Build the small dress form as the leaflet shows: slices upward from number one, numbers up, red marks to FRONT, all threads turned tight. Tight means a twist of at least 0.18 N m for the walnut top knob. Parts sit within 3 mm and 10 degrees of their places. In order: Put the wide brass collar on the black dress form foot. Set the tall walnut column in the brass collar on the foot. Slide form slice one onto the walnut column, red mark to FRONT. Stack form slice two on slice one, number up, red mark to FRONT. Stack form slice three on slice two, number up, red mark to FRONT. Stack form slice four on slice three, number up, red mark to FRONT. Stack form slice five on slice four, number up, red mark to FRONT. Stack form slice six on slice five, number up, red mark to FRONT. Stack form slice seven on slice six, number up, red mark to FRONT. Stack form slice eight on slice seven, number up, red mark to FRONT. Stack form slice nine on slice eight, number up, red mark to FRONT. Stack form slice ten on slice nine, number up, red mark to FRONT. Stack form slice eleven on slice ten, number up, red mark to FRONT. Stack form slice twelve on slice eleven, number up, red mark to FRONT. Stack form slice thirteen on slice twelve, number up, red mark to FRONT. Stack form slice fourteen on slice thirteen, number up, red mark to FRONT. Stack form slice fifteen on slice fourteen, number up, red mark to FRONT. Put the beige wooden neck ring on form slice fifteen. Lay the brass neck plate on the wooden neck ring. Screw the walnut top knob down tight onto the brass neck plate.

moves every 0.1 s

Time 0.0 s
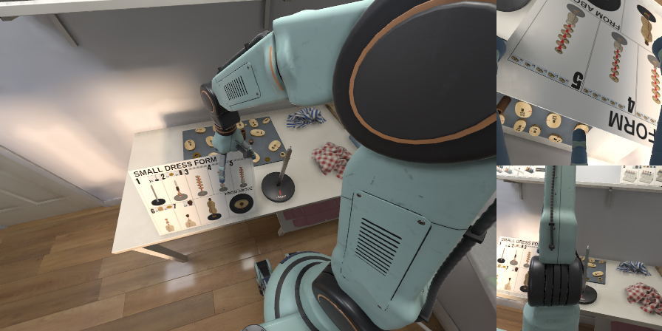C556 R483620335500600499402500478142t500418647i571541647m429541647e530513277

Rt500501500i499499500m501500500
R501498502500503500500t500512500i490494500m510494500
R503494506500507500500
R505487512499515500500t500511499i491495499m509495499
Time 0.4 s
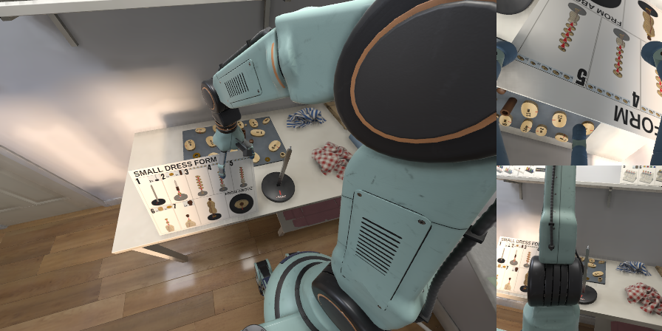C556 R484619337500600499402500483128t500428647i563536647m437536647e530513277

R508480520499524501500t500507499i491495499m509495499
R511479527499532501500t500506500i490494500m510495500
R514481532500537501500t500505500i490494500m510494500
R516490537500540501500t500506500i489494500m511494500
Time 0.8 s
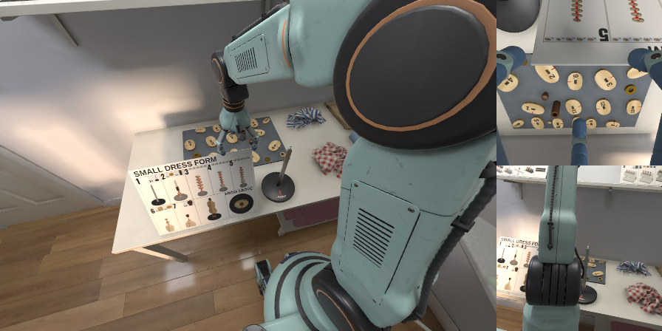C556 R489610350498600498406499535104t500437647i550529647m450529647e532514280

R517501539499541501500t500507500i490494500m510494500
R517514541499542501500t500508500i490494500m510494500
R517522541500541501500t500508500i490494500m510494500
R518527539501541501500t500509500i490494500m510494500
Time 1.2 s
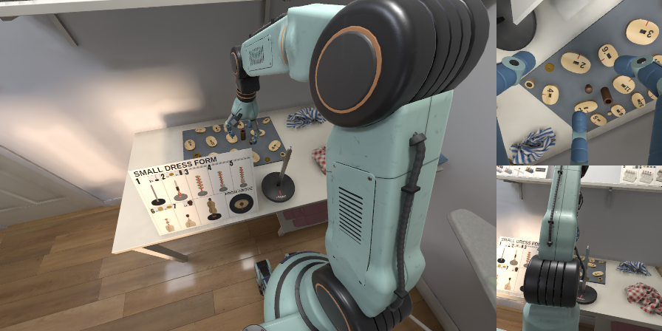C556 R496617367496600499445499583079t500446646i539522647m461522647e531520292

R518527534501540501500t500509500i491495500m509495500
R516528526501541501500t500510500i496498500m504497500
R513528516502541501500t500512500i497498500m503498500
R511529505502541501500t500501500
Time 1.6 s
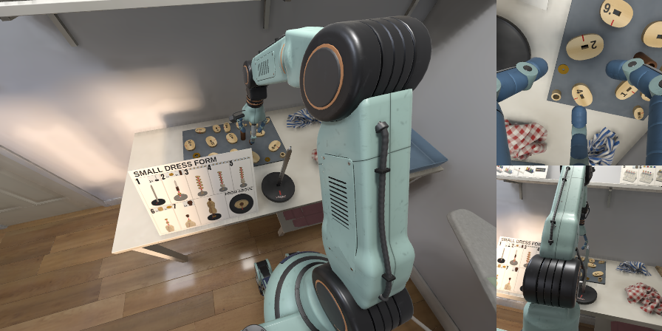C556 R502627377495600502496498600063t500457647i533519647m467519647e531527301

R510529497502541502500t500507499i488493497m512493497
R510529492501541501500t500505500i499500500m501499500
R509528491501541501500t500510498i492495497m509495497
R509527491502538501500t500502500i505503501m495503501
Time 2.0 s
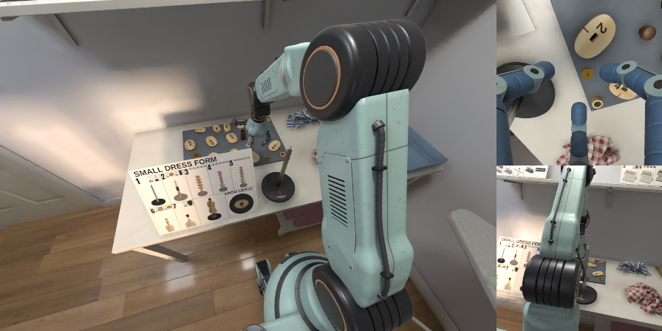C556 R507642374497600507561496579047t500466646i526515645m474515645e531528302

R508524491501534500500
R506518493501526500500t500498501
R504512495501517500500
R502506497500509500500
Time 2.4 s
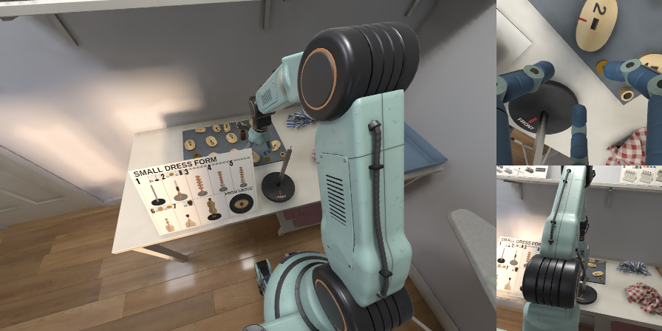C556 R510649371500600509584495554056t500464646i531518646m469518646e531528303

R501502499500504500500
hold
R500500500
hold
B501501500
B502504500
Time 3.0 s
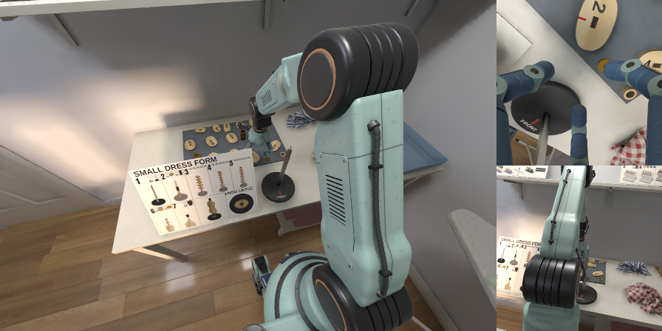C556 R510649371500600509585495553056t500464646i531518646m469518646e531529303

B504508500
B505512501
B507516501
B509519501
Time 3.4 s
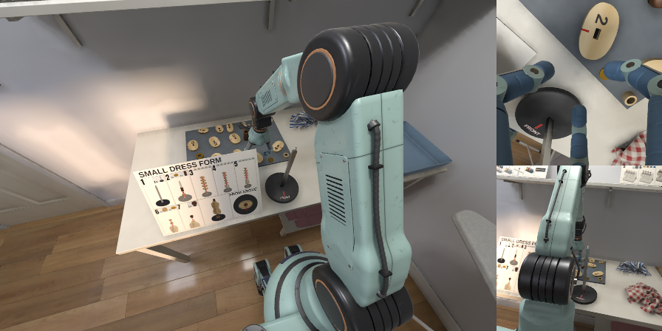C556 R510649371500600509585495553056t500464646i531518646m469518646e530529304

B511522501
B513526501
B514529501
B515531502
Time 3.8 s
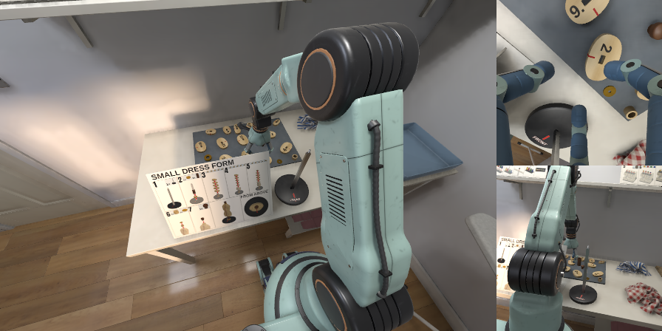C556 R510649371500600509585495553056t500464646i531518646m469518646e531529303

B516533502
B517535502
B518536502
B519538502
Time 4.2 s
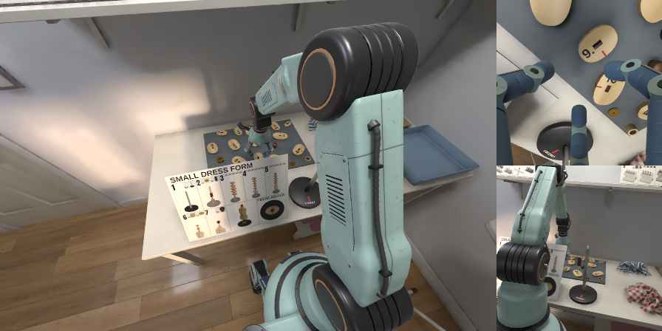C556 R510649371500600509585495553056t500464646i531518646m469518646e531529303

B519539501
B518538501
B518538502
B518537502
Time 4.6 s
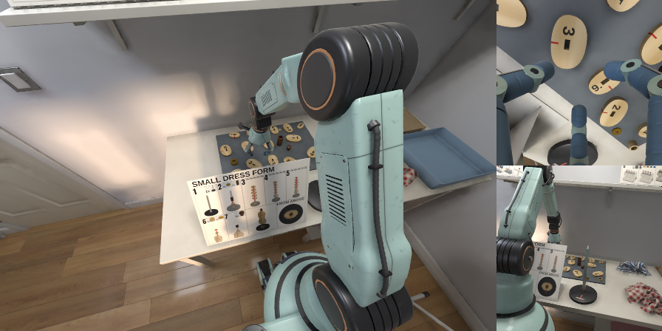C556 R510649371500600509585495553056t500464646i531518646m469518646e531529303

B518537502
B517535502
B517534502
B515531501
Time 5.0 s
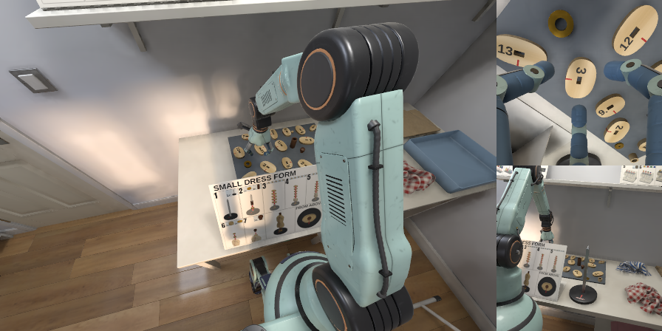C556 R510649371500600509585495553056t500464646i531518646m469518646e531529303

B514529501
B513527501
B511523501
B510520501
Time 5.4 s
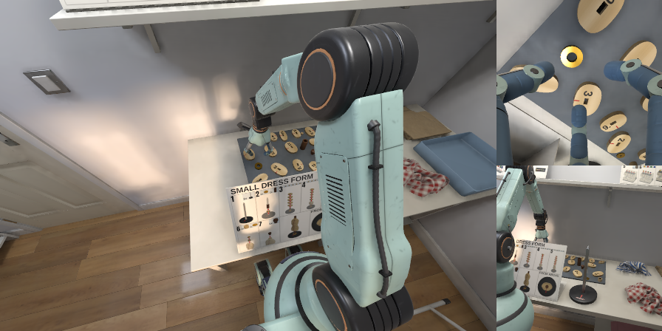C556 R510649371500600509585495553056t500464646i531518646m469518646e531528303

B508517501
B506513501
B504509501
B503505500
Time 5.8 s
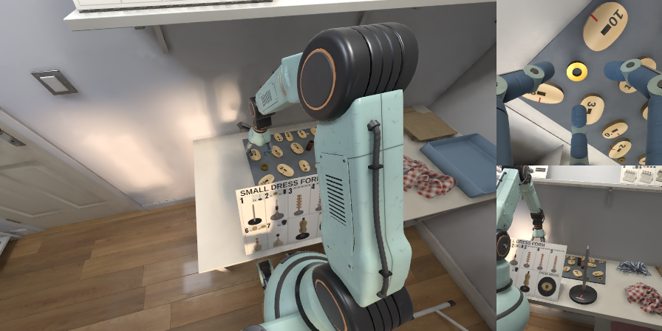C556 R510649371500600509585495553056t500464646i531518646m469518646e531529303

hold
hold
hold
hold
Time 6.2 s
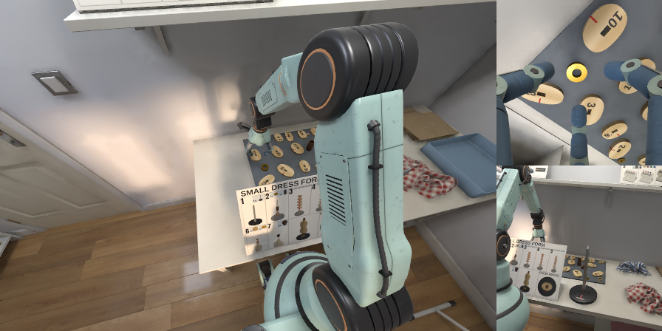C556 R510649371500600509585495553056t500464646i531518646m469518646e531529303

hold
hold
hold
R502503500500501500500
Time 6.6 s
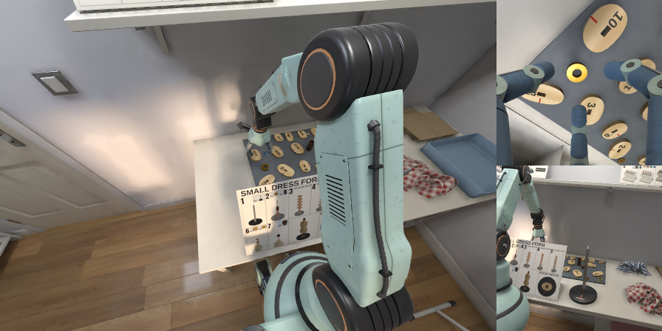C556 R510649371500600509585495553056t500464646i531518646m469518646e531529303

R504507500500502500500
R507513500500504500500
R510518501500505500500
R513523501500507500500
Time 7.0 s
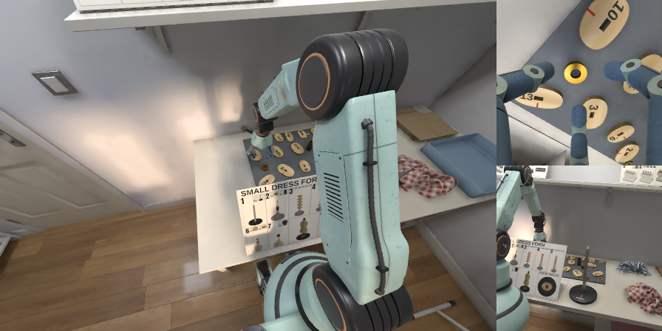C556 R514655371501600509588495547056t500464646i531518646m469518646e531531306

R514526501500508500500
R513525500500507500500
R512521500500506500500
R508514500500504500500
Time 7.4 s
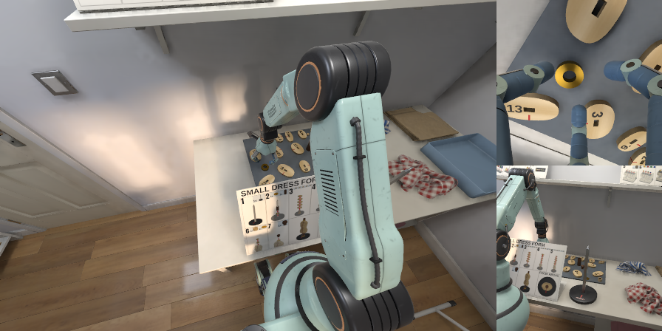C556 R519665371501600508593496538056t500464646i531518646m469518646e532536311

R505509500500503500500
hold
R501501501
hold
R500500500
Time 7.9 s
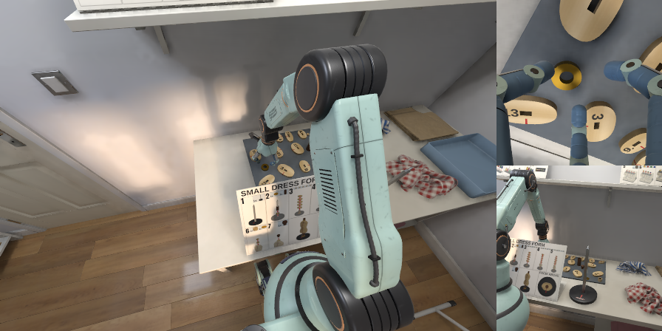C556 R520667372501600508593496536056t500464646i531518646m469518646e533537312

hold
R500503499
R501506499
R502509499
R502511499
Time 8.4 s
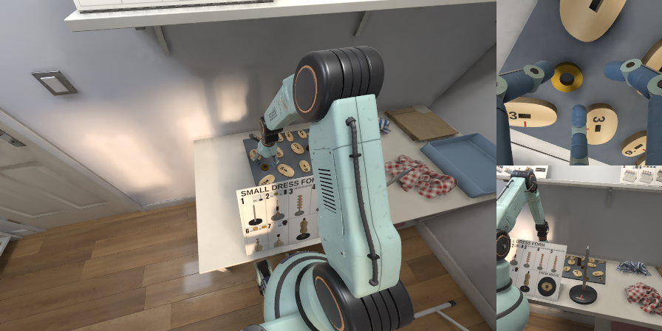C556 R520669371501600508593496536056t500464646i531518646m469518646e533538313

R502513500
R501514500
R500512500
R500509500t500505500i495497500m505497500
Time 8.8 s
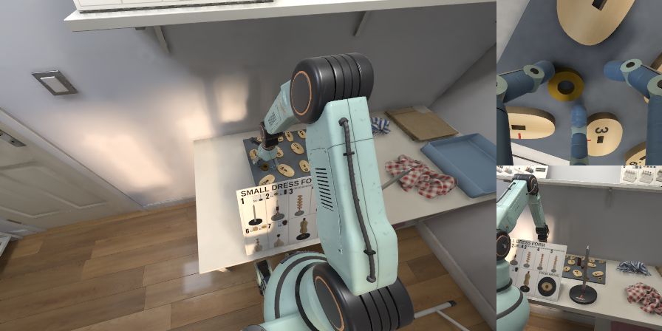C556 R521675371502600508593496536056t500464646i531518646m469518646e532541316

R500506499t500511500i490494500m510494500
R500503499t500511500i490494500m510494500
R500502499t500505500i496498500m504498500
Rt500501499i499500499m503498498
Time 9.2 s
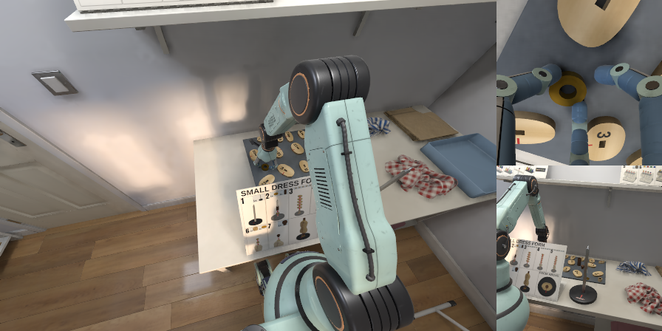C556 R521676371502600508593496536040t500471647i522513646m474515647e532542317

Rt500502498i498499498m505496497
hold
Rt500507498i495497498m508493497
Rm507493498
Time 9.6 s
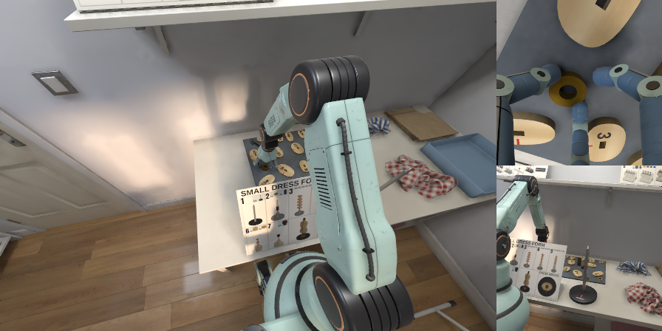C556 R521677371501600508593496536038t500471646i520512645m475516646e532542317

hold
hold
R500497500
R501492500500501500500
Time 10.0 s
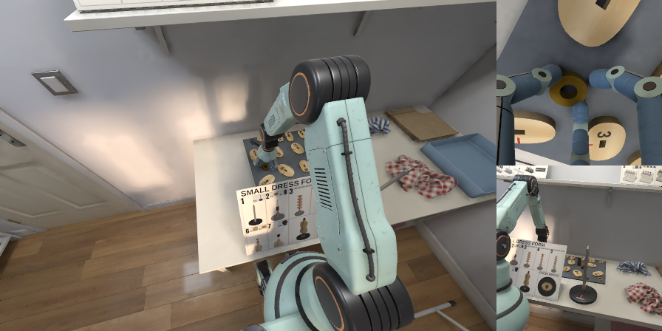C556 R521676370501600508593496536036t500472646i517510644m476516646e532542317

R507484498500504500500
R514477494500509500500
R524470489500515500500
R532466485500520500500m506491497
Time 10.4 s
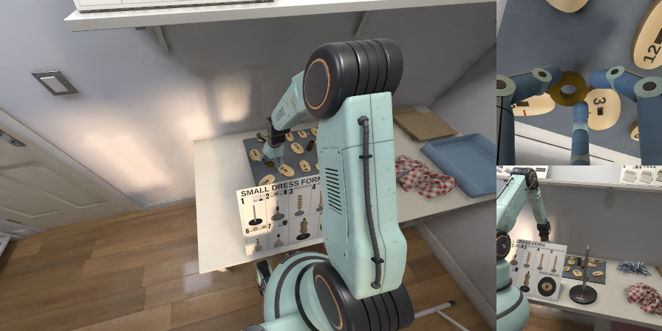C556 R529665367503600508598496519036t500472646i517510644m476516646e536535311

R540463482500525500500
R542463481500527500500
R544462480500528500500
R543463480499528500500
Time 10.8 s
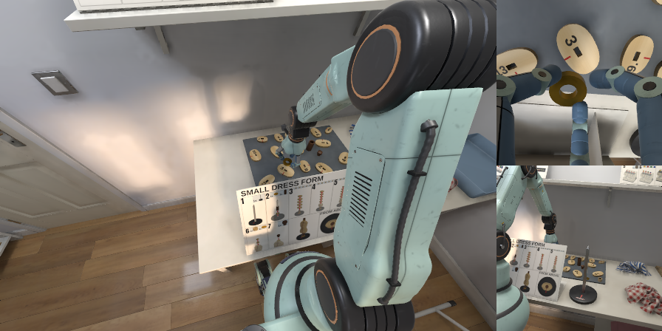C556 R547649359505600507598497479036t500472646i517510644m475515646e544522298

R542463480499528499500
R542463480499528499500
R543463479499528500500
R543462479499528500500
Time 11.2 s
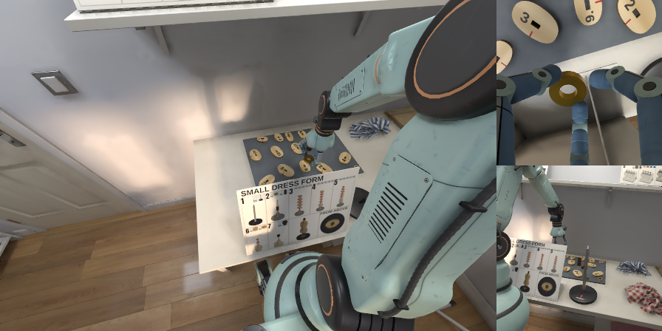C556 R565633350507600504581497441036t500472646i517510644m475515646e550514284

R542463479499528499500
R542463479500528499500
R540463479500527499500
R540462479499528499500
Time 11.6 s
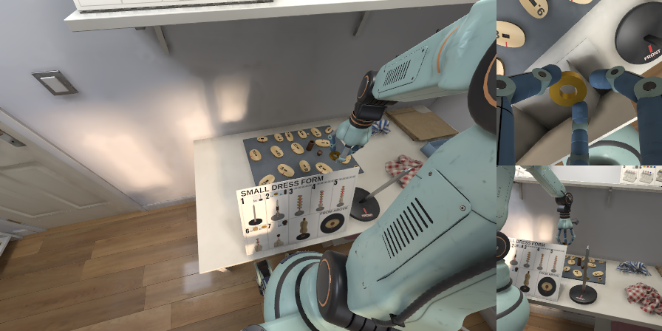C556 R583616341508600501550497413036t500472646i517510644m475515646e552509271

R540463479499528500500
R541463479499528500500
R541467479499528499500
R541473479499528499500
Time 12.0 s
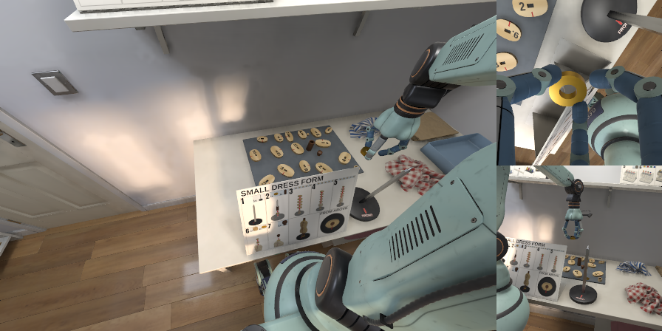C556 R600602331508600497510496401036t500472646i517510644m475515646e552507265

R542481478500528500500
R542489478500528500500
R538496481499525499500
R532499484499521499500
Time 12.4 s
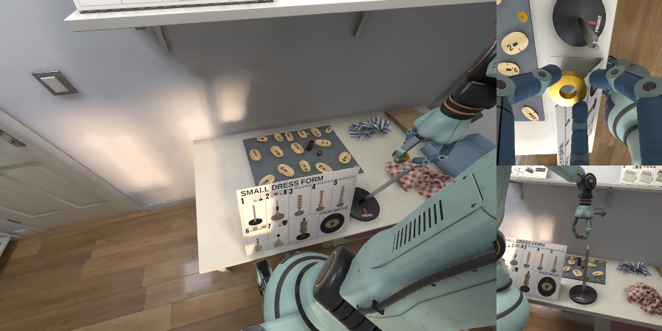C556 R617598322505600494471496404036t500472646i517510644m475515646e555508266

R523500489499515499500
R514500493499509500500
R506500497500504500500
R502500499500501499500
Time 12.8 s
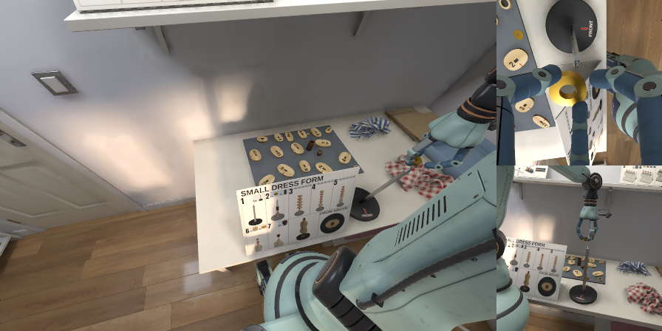C556 R623598319505600493459496409036t500472646i517510644m475515646e559508267

hold
hold
R503502498
R506505496
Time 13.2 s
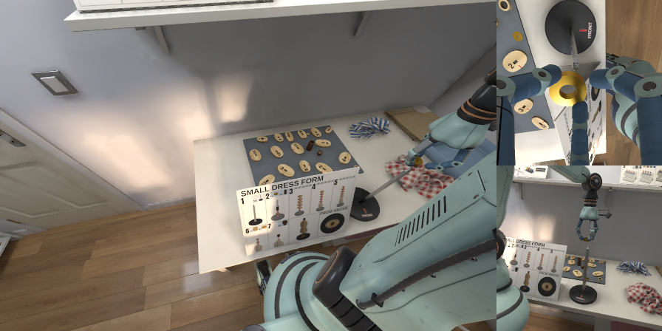C556 R624598319505600493460496409036t500472646i517510644m475515646e559508267

R508507494
R509509494
R506510496
R502510499
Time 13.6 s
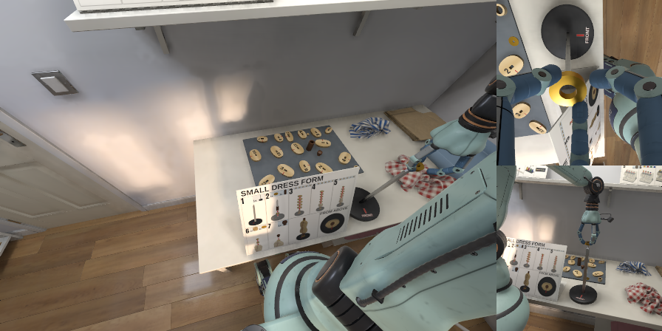C556 R626602317505600493460496409036t500472646i517510644m475515646e561509268

R500510500
R500511500
R500512500501500501500
R500513500502500502500
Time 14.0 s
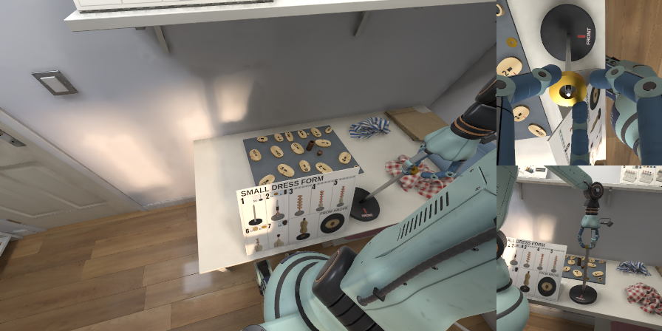C556 R626608317504600494460496409036t500472646i517510644m475515646e562509269

R500514499506500505500
R501515498511500508500
R502516497514500510500
R502516498515500511500
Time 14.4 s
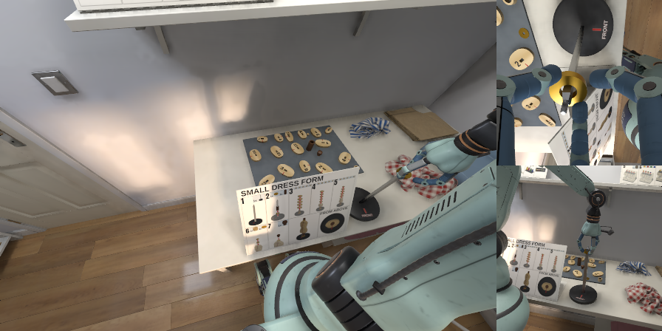C556 R626613317494600507459504409036t500472646i517510644m475515646e566510269

R502516498516500511500
R502517498515500511500
R501519498514499510500
R501522499513499509500
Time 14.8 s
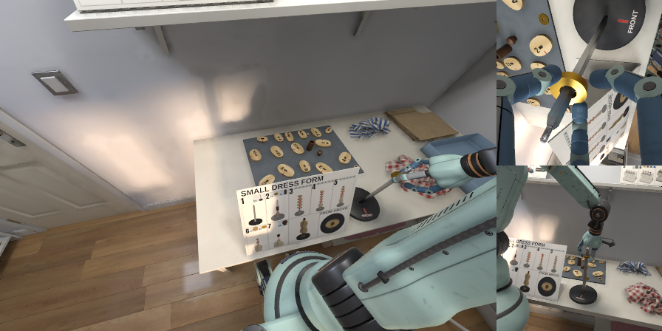C556 R627622316477592531458520411036t500472646i517510644m475515646e574512270

R500530499509500506500
R500538500504500503500
R500543501
R500546500499500500500
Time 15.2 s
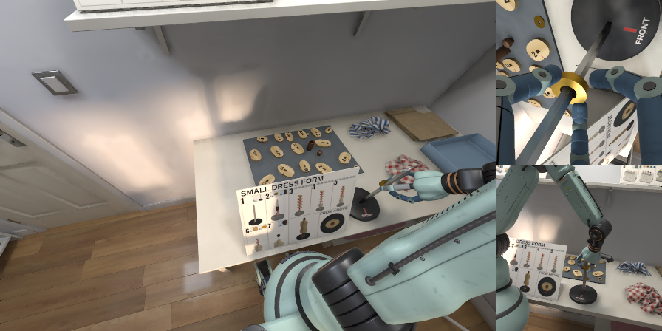C556 R626639316473589536457522413036t500472646i517510644m475515646e586518273

R500545500
R500546501499500498500
R500545501499500498500
R500545500499501499500
